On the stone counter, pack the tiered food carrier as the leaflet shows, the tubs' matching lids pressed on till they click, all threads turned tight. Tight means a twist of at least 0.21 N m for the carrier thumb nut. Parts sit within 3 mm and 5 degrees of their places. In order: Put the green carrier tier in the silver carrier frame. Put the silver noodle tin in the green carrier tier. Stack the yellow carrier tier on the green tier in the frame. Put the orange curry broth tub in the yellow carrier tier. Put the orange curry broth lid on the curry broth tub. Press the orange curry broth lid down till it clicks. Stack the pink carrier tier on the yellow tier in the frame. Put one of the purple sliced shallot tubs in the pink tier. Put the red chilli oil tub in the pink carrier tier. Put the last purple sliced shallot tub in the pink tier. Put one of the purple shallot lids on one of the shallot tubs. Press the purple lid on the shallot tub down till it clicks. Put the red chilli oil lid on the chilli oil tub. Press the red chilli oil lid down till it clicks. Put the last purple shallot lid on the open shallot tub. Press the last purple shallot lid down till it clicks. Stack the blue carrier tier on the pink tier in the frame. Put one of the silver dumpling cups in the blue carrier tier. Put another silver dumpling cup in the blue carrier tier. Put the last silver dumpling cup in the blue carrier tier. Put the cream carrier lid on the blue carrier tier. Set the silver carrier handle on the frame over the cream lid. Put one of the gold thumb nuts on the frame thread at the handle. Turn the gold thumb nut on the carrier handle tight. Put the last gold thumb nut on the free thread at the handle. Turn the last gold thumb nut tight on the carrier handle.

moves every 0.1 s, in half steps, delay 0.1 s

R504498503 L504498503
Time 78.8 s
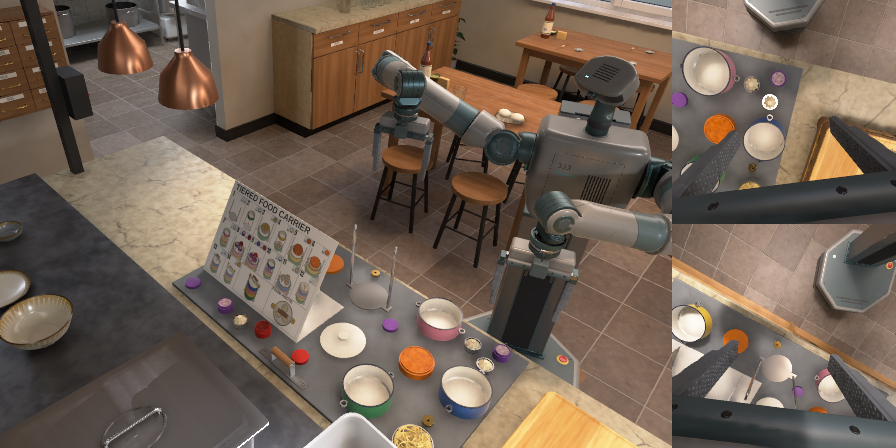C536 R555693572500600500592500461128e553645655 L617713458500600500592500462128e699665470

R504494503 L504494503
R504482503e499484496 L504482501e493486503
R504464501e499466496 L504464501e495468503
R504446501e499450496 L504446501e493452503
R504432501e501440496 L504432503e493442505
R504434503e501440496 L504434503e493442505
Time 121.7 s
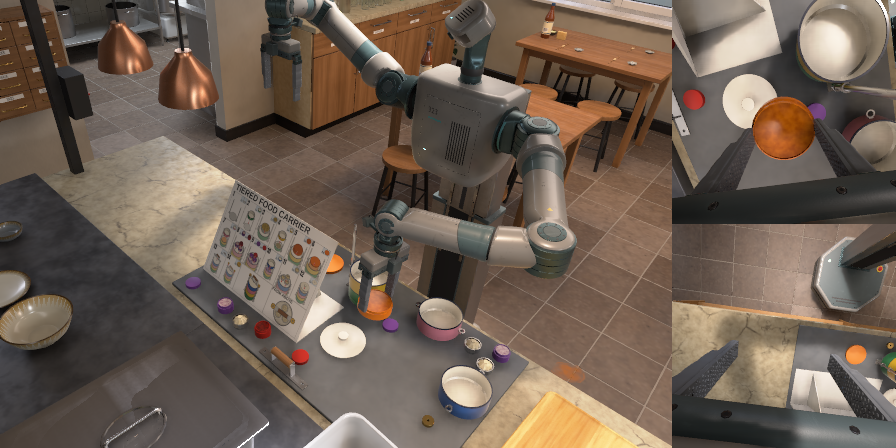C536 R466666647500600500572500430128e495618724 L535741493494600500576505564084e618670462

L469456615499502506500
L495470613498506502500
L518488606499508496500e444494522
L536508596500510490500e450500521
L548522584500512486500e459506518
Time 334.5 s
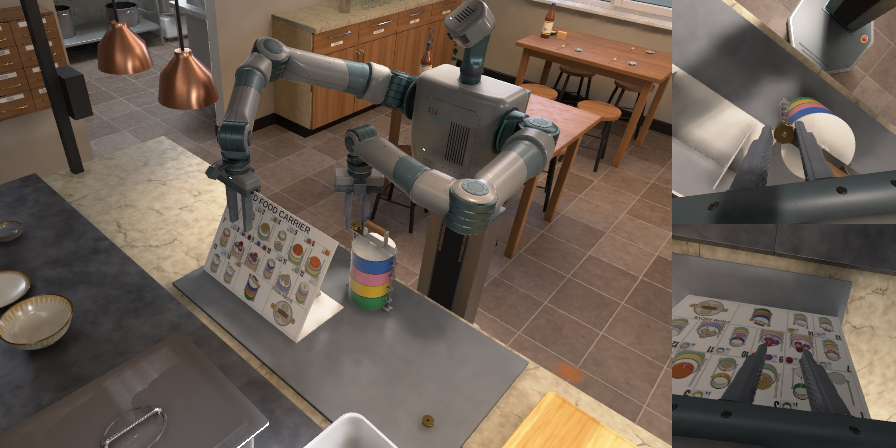C536 R445718538500600500428500569049e460628620 L524719542501600500599499511033e580656479

L504498501500354502500
L504498501500354502500
L504498501500354500500
L504498501500354500500
L502498500500354500500e502488498
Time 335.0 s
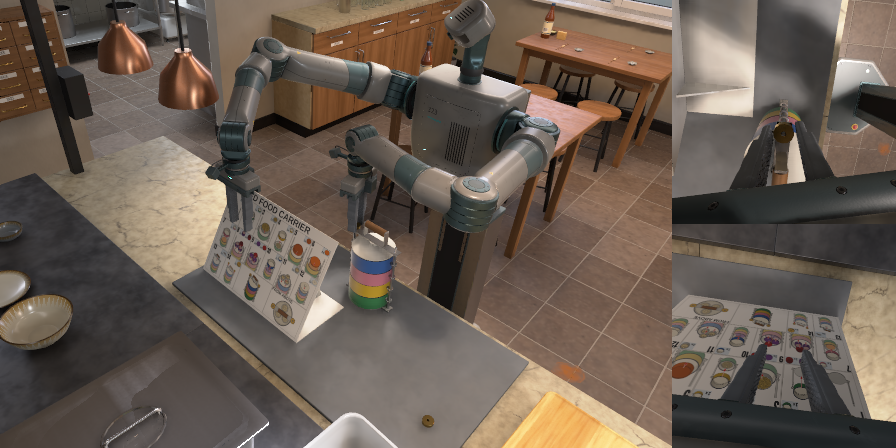C536 R445718538500600500428500569049e460628620 L524719542500600500541500591033e581654479

L502498500498354500500
L504498501498354500500
L504498501498354500500
L504498501500354502500
L504498501500354502500
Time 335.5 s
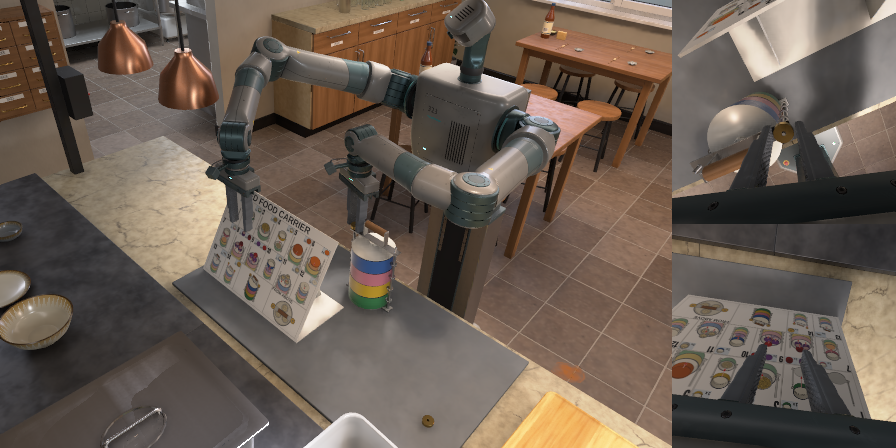C536 R445718538500600500428500569049e460628620 L524719542501600500442501581033e581652479

L504498501500354502500
L504498501500360500500e502486500
L502498500500388500500
L502498500500424500500
L502498500500460500500
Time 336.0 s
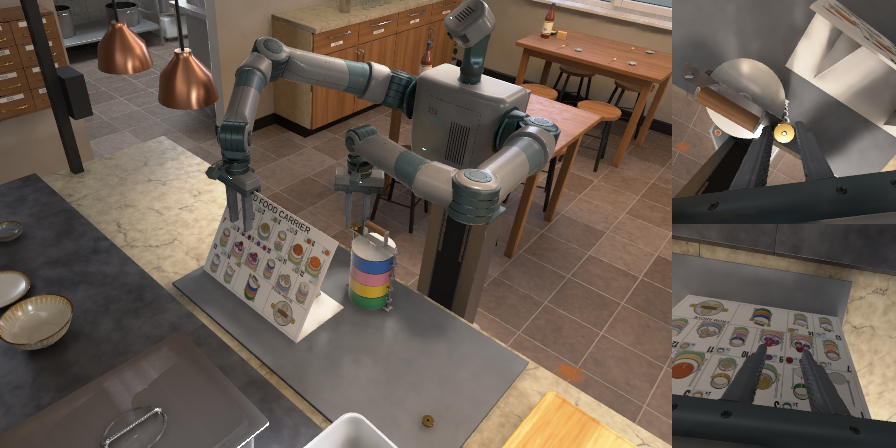C536 R445718538500600500428500569049e460628620 L524719542500600500400500500033e581649479

hold
hold
L504498499500500500488
hold
hold
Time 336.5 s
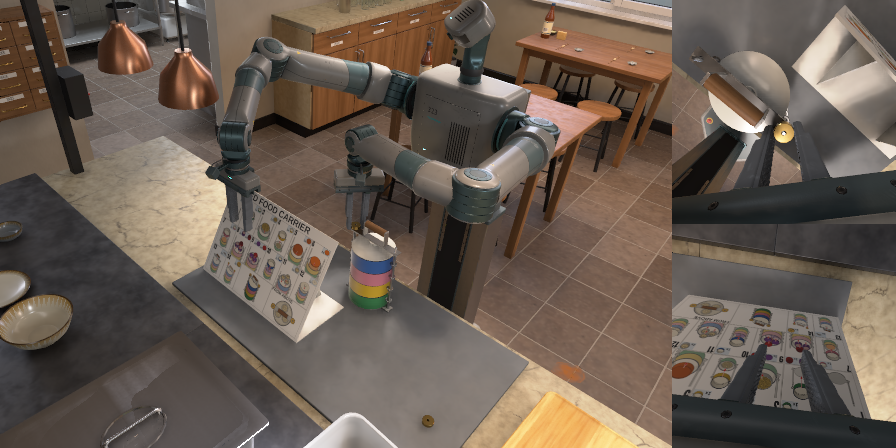C536 R445718538500600500428500569049e460628620 L524719542500600500401500489027e581649479

hold
hold
L504498501500500500490
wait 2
L504498501500546500500
L504498501500592500500
L504498501500630500500
L502498500500642500500
L502498500500644500500
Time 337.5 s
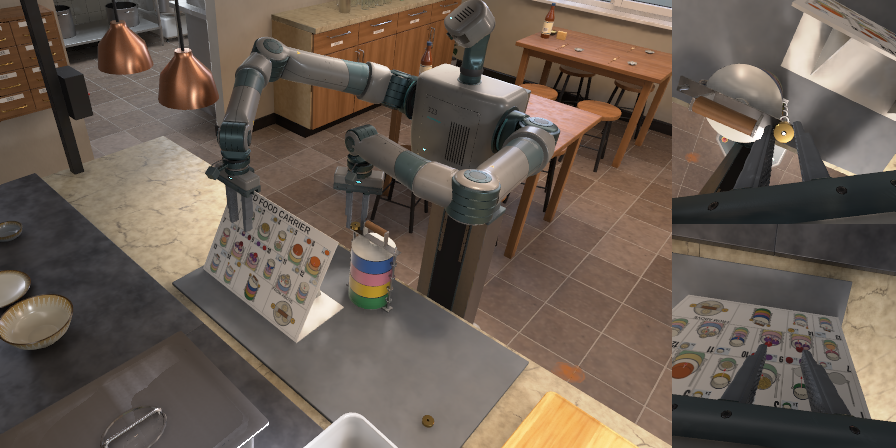C536 R445718538500600500428500569049e460628620 L524719542500600500404500528027e581650479

L502498500500646500500
L502498500500646500500
L502498500500646500500
L502498500500646500500
L502498500500646500500
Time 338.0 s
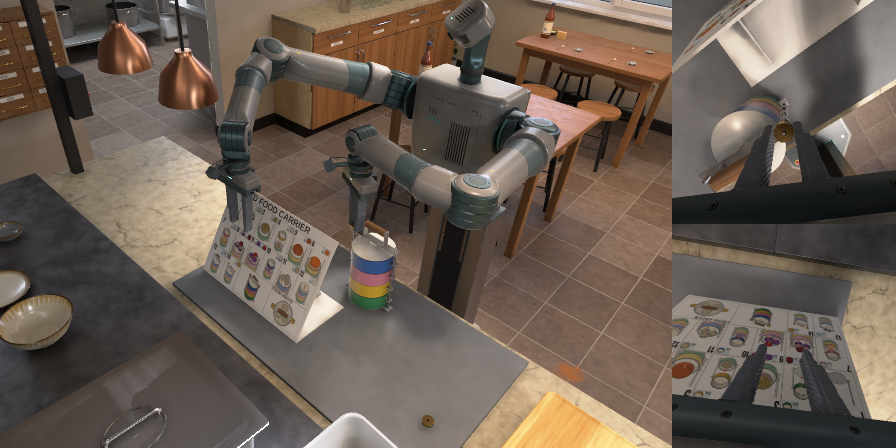C536 R445718538500600500428500569049e460628620 L524719542500600500474500597027e581653479

L502498500500646500500
L502498500500646498500
L502498502500646498500
L502498502500646498500e498506502
L502498502502646498500
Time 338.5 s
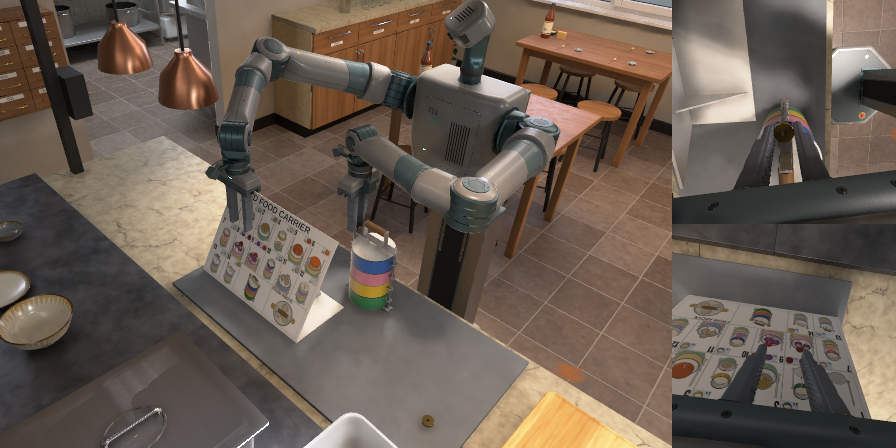C536 R445718538500600500428500569049e460628620 L524719542500600499570500571027e581655479

L502498502502646498500
L504498503502646498500
L504498503502646498500
L504498503500646498500e500508498
L504498503500646498500
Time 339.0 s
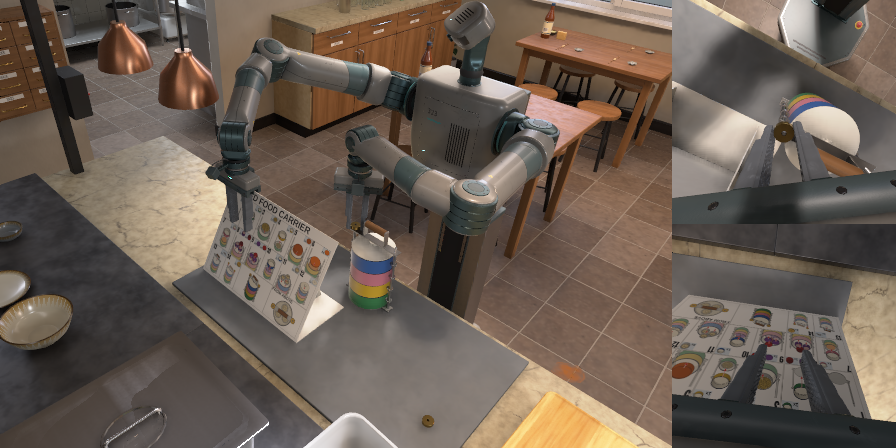C536 R445718538500600500428500569049e460629620 L524719542500600500597500476027e581656479

L504498503500646500500
L504498503500644498500
L504498501500622498500
L502498500500592500490
L502498500500560500490
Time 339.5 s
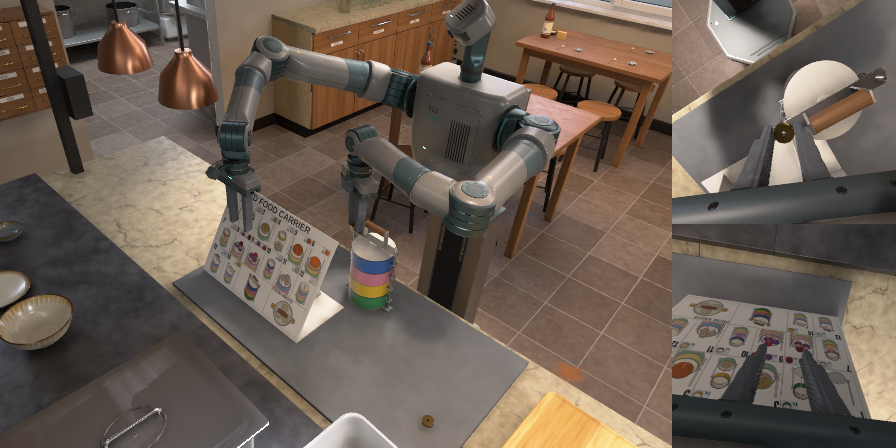C536 R445718538500600500428500569049e460628620 L524719542501600500533500406028e580657479

L504498501500536500500
L504498501500520500500
hold
L504498501500506500504
hold
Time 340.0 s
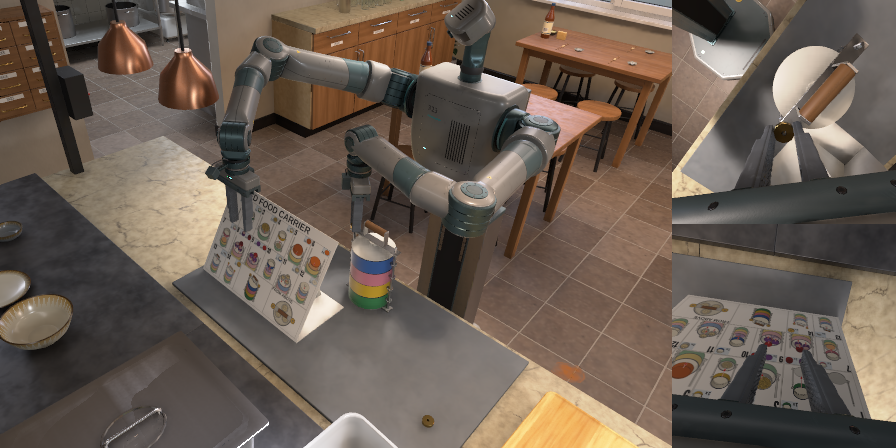C536 R445718538500600500428500569049e460628620 L524719542501600500507500400026e580658479

hold
hold
hold
L504498501500502500510
L504498501500502500508
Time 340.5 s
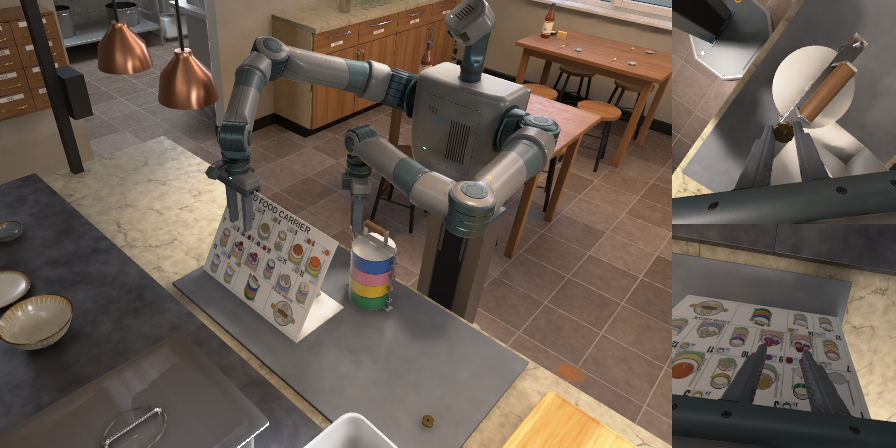C536 R445718538500600500428500569049e460627620 L524719542501600500506500400026e580658479

hold
hold
L502486500
L502464500
L496448485500492502500
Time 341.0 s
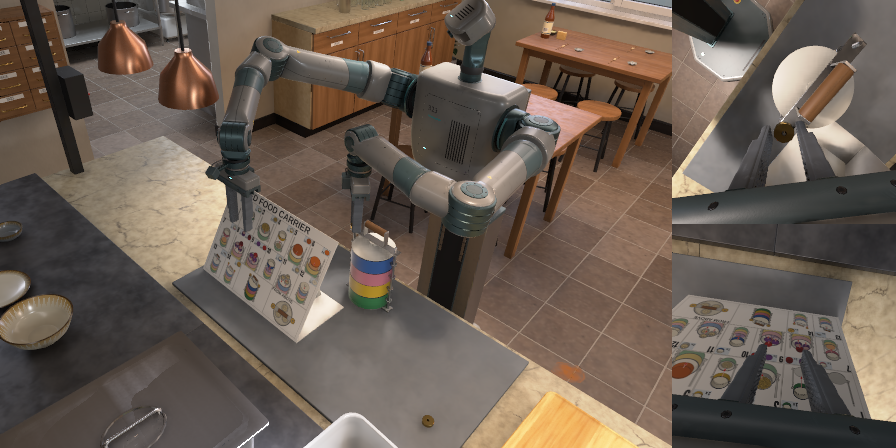C536 R445718538500600500428500569049e460628620 L524718542501600500505500400034e580657479

L484444455500478502500
L480458418500464500500
L487476385500452500500
L502498367500446500500
L519514359500442500500
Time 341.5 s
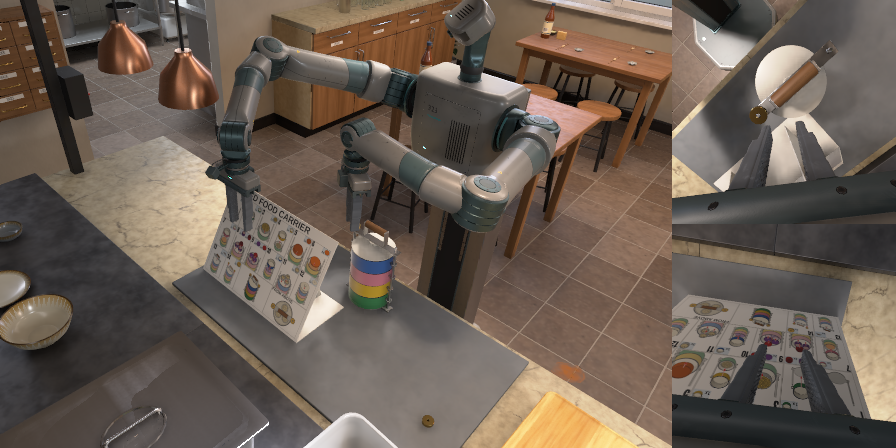C536 R445718538500600500428500569049e460627620 L521710529501600500525500403034e585652476

L530526365500444500500
L537532376500446500500
L540536383498448502500
L544540383498448502500
L548546382498446500504
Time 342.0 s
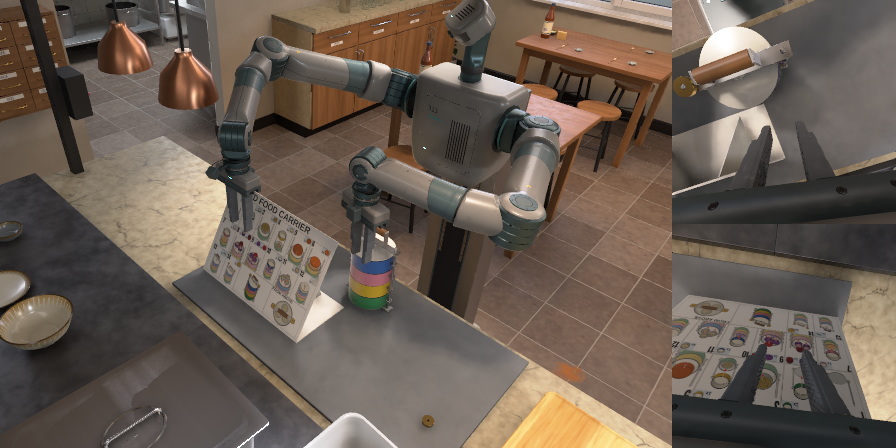C536 R445718538500600500428500569049e460627620 L527716502500600500560500420034e602656467

L553552378498444500500
L555554377498442500503
L559558377498442500500
L559558379498442500503e577524483
L560560382500442500500
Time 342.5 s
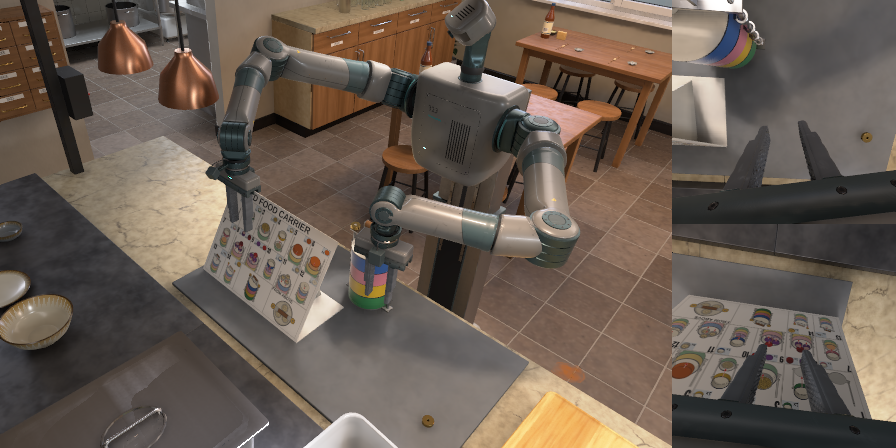C536 R445718538500600500428500569049e460627620 L537727477501600500587500451044e619662461

L560562382498442502500
L562564384498442502500
L564566386498442500500
L564566386498442500500
L563568390500442500500
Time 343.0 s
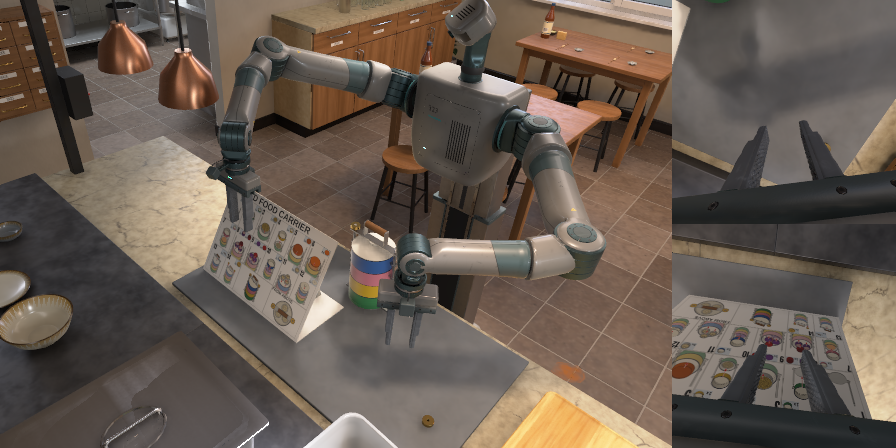C536 R445717538500600500428500569049e460627620 L550740452500600500600500490044e634668459

L563570390498442502500
L562570396498444500500
L557570403498446500500
L548562420498454500500
L537552441498464502500
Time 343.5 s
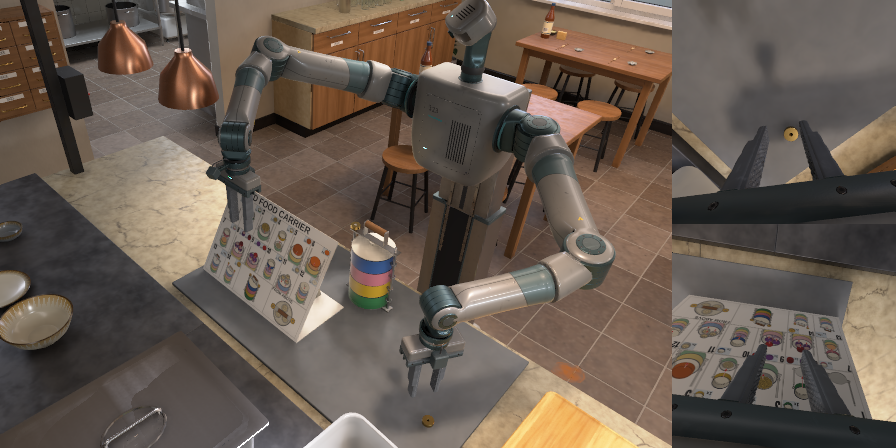C536 R445717538500600500428500569049e460627620 L562755430501600501595499530044e641674459

L523534465498476502500
L513518484498488500500
hold
hold
hold
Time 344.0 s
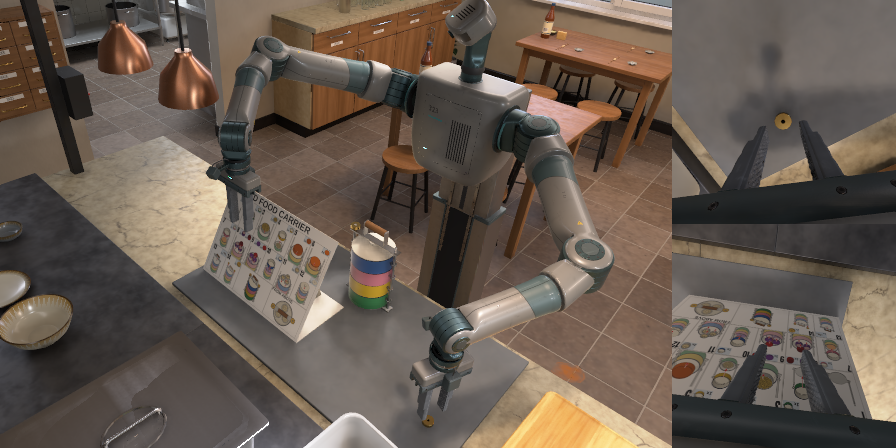C536 R445717538500600500428500569049e460627620 L566762424500600500590500543044e642678460

hold
hold
L499496504
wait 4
L499518504
L499538504
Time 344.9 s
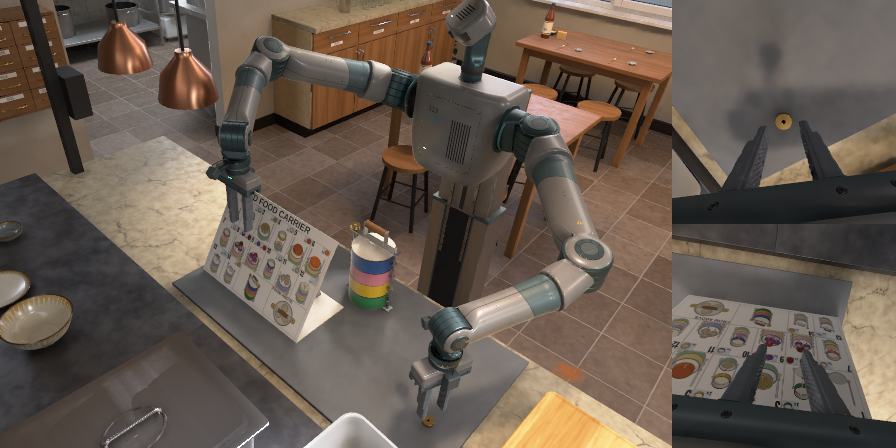C536 R445718538500600500428500569049e460627620 L566761424501600500590500543044e642678460

L499552504
L499552504500500502500
L499542504
L500532502
L502518502
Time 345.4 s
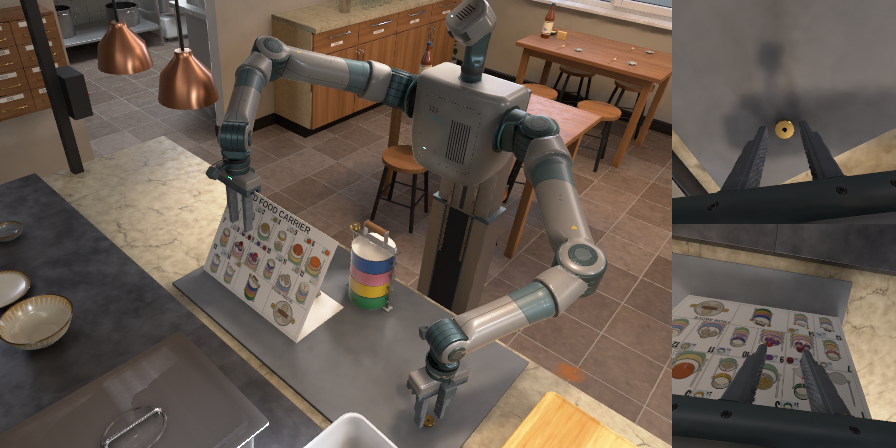C536 R445718538500600500428500569049e460627620 L565770424500600500590500543044e640682461

L502508502
hold
hold
L502498502500500500477
hold
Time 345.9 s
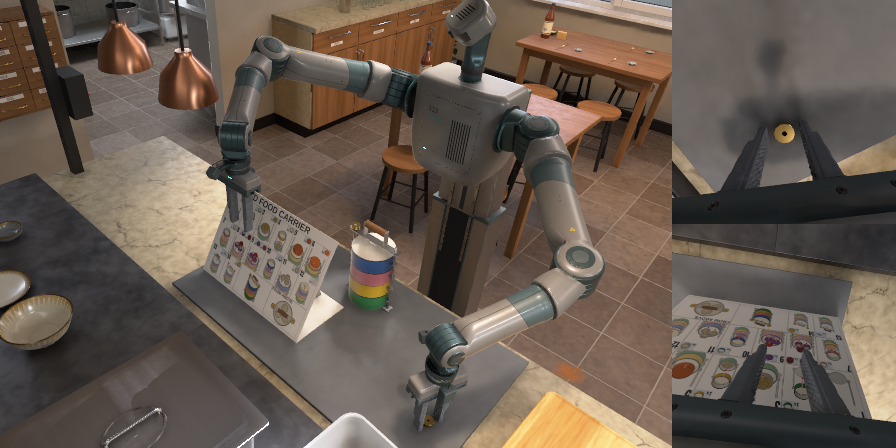C536 R445717538500600500428500569049e460627620 L565773424500600500590500543044e640683461

hold
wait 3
L501472508500486500490
L499446518500472500500
L494420540500448500500
L490412563500430500500
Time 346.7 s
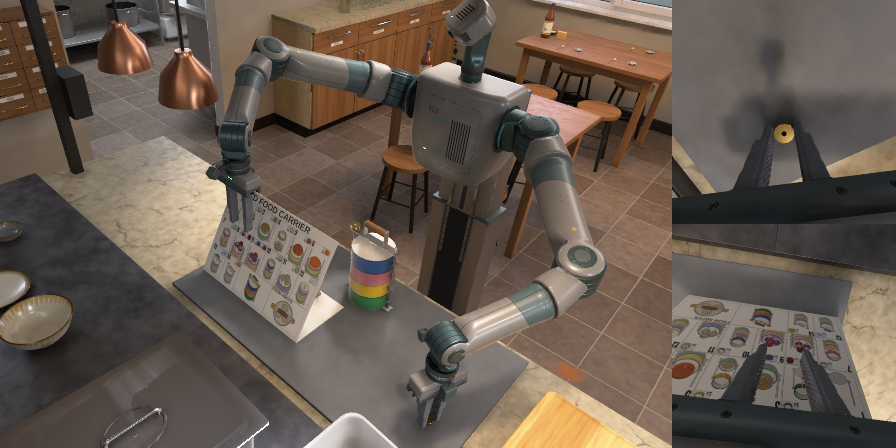C536 R445718538500600500428500569049e460628620 L565770425500600500588500548028e641682461

L488412581500418500500e515464492
L486414591500412500500
L485420597502410500500
L485424599502410500500
L485428601502410500500
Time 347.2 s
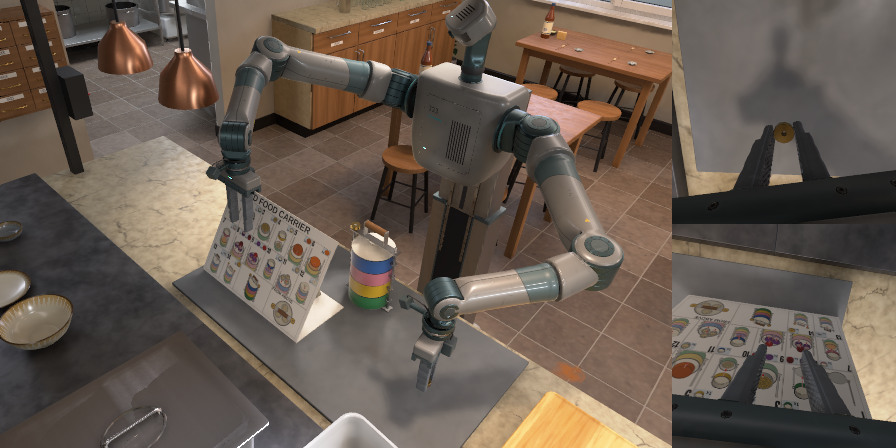C536 R445717538500600500428500569049e460628620 L563753440499600499549501587028e646675459

L485428603502410500500
L484430605502408498500
L484430605502408500500
L484432605500410500500
L484436605500410500500e464480499
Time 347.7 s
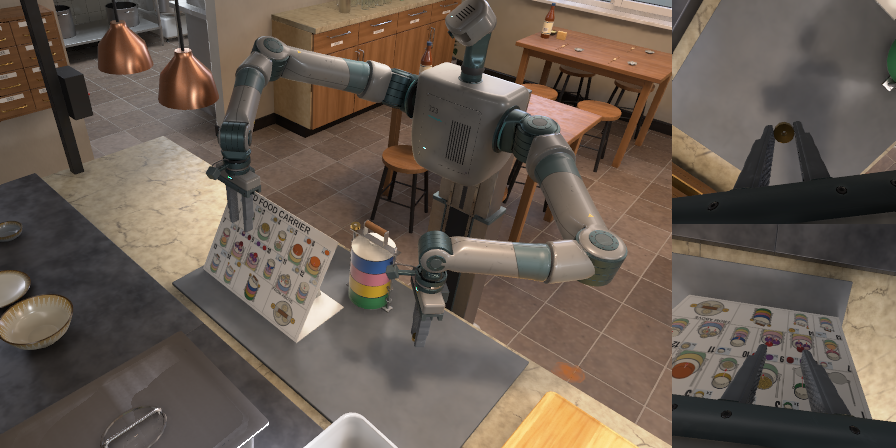C536 R445717538500600500428500569049e460628620 L559739460500600500487500599028e645671459

L484436607500410498500e454478499
L484436607502408498500e447474500
L484438607502408500500
L484440607502408500500
L484440607500410500500
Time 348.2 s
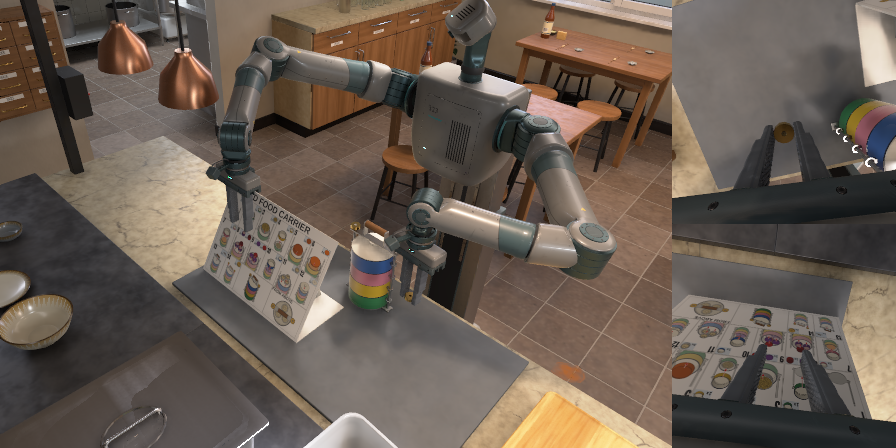C536 R445718538500600500428500569049e460628620 L556726482500600499430500572028e637666458

L486440609500410500500
L486442609500410500500
L486446609500410500500
L484450605502414500500e423458515
L485458597502422500500e428438520
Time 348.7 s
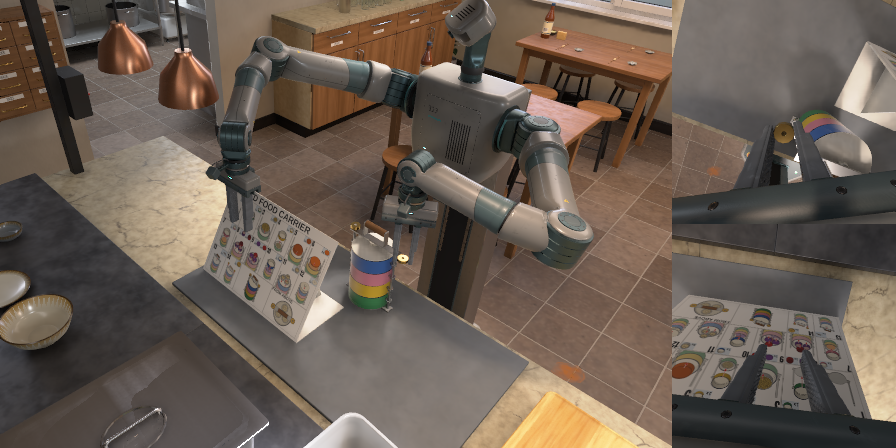C536 R445718538500600500428500569049e460628620 L552714504500600499401500516028e623661460

L490472577502438500500e447442516
L494486556502454500500
L499494532502472500500
L502498514
hold
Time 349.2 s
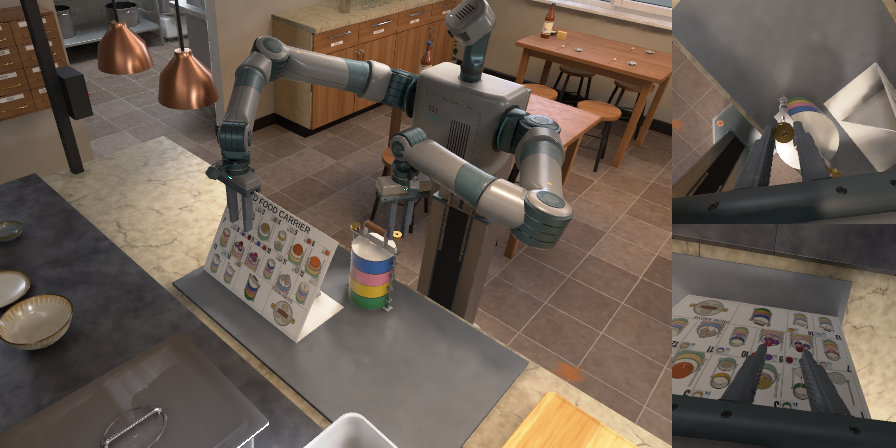C536 R445718538500600500428500569049e460628620 L549709519500600499404500474028e612652463

L502498502500500500500
L502498502
hold
L502506498
L505518491
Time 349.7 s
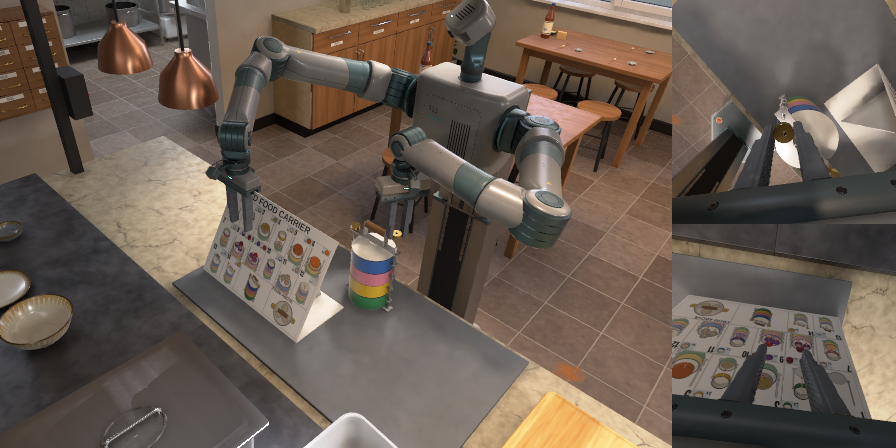C536 R445718538500600500428500569049e460627620 L549709519500600500404500472028e612651463

L506528487
L506528487
L505522493
hold
L502504500
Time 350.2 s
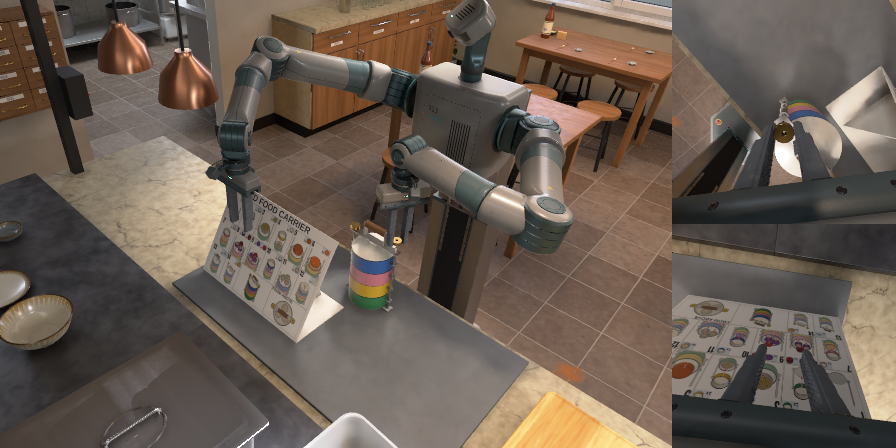C536 R445718538500600500428500569049e460627620 L550713517500600500404500472028e614655462

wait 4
L504500501
hold
hold
L502500500
L502500500
L502502500
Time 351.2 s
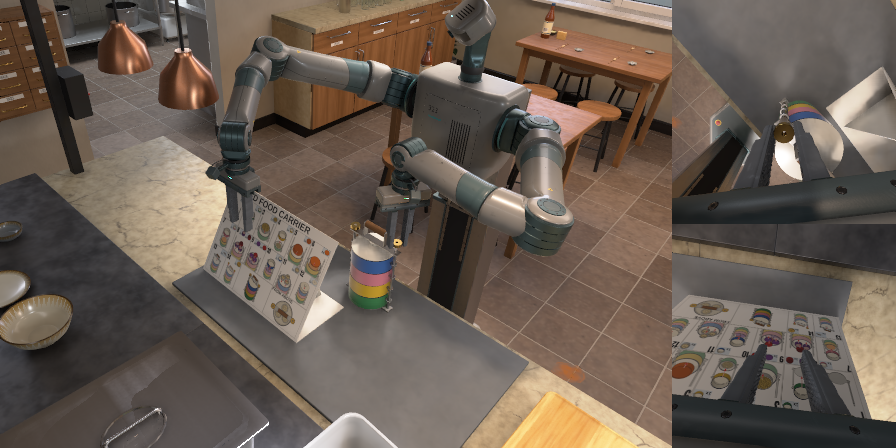C536 R445718538500600500428500569049e460627620 L550715517500600500404500472028e614655462

L504504501
L504508501
L504508501
hold
L502502500
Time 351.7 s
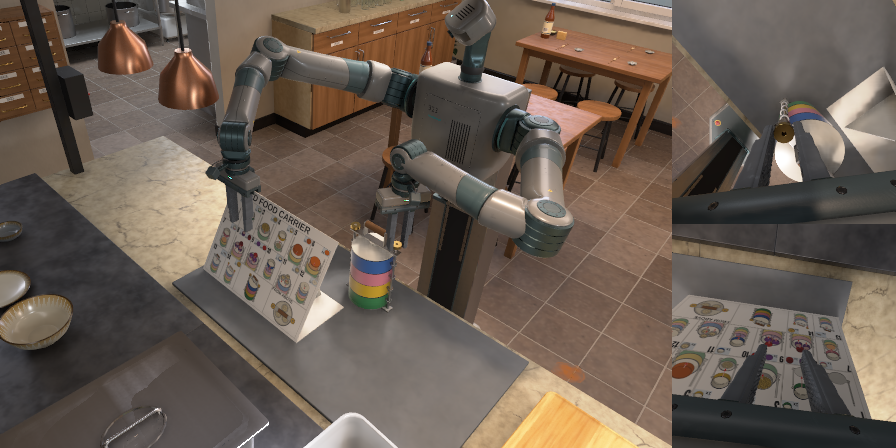C536 R445718538500600500428500569049e460627620 L550716517500600500404500472028e614656462

hold
hold
L502504500
L504508501
L504512501
L502510500500508500500
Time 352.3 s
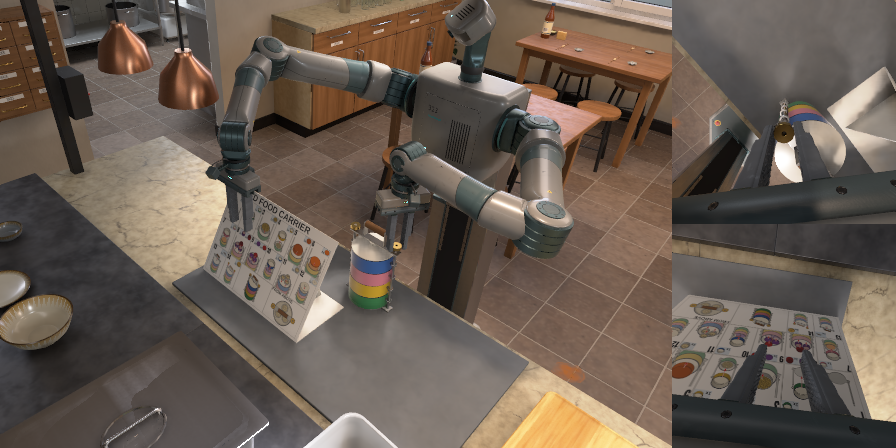C536 R445718538500600500428500569049e460627620 L550717517500600500404500472028e614657462

L502506500500546500500
L502502500500590500500
L502502500500626500500
L502502500500640500500
L502502500500646500500e500502500
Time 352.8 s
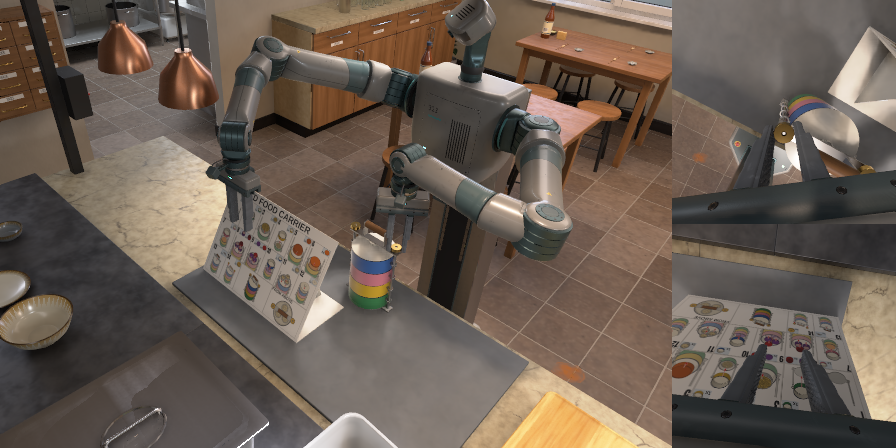C536 R445718538500600500428500569049e460627620 L550718517500600500402500521028e614659462

L502502500500646500500
L502500500500648500500
L502500500500648498500
L502500500500648498500
L502500500500646498500
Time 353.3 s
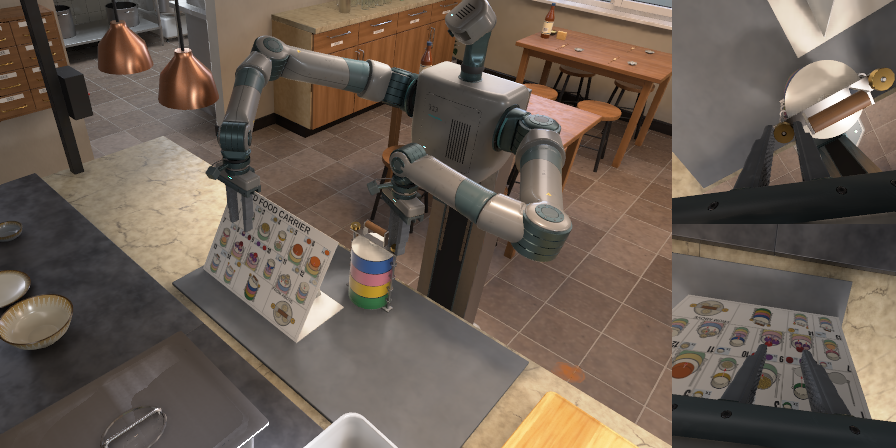C536 R445718538500600500428500569049e460627620 L550718517500600500468500595028e614659462

L502500500500646500500
L502500500500646500500
L504500501502646500500
L504500501502646500500e502504500
L504500501500646500500
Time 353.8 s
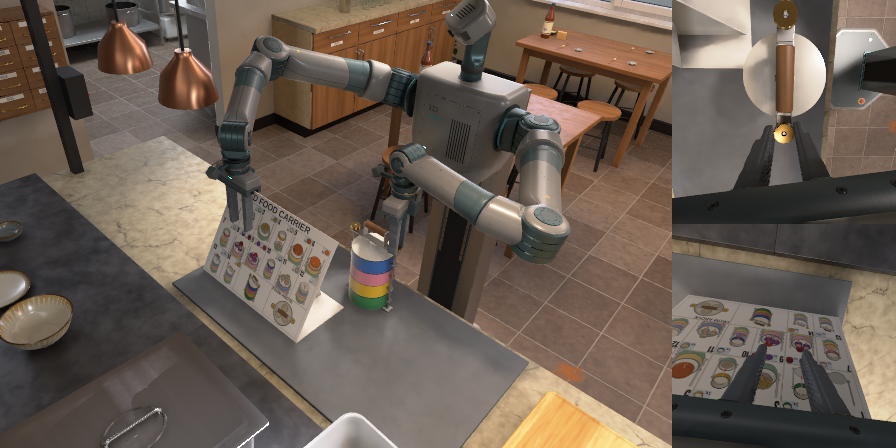C536 R445718538500600500428500569049e460627620 L550718517500600500565500576028e614661462

L504500501500646500500
L504500501500646498500
L504500501500646498500
L504500501500646498500
L504500501500646498500e496502501
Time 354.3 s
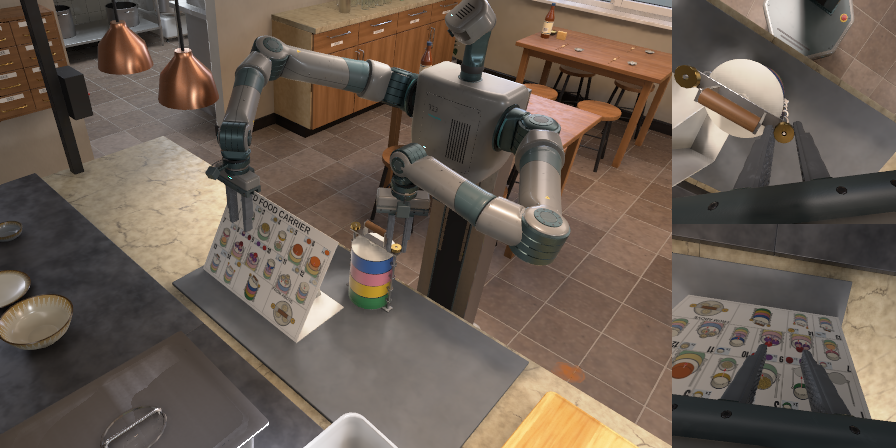C536 R445718538500600500428500569049e460627620 L550718517500600500598500482028e614662462

L504500501500646498500
L504500501500646498500
L504500501500646498500
L504500501500646498500e498500502
L504500501500648500500
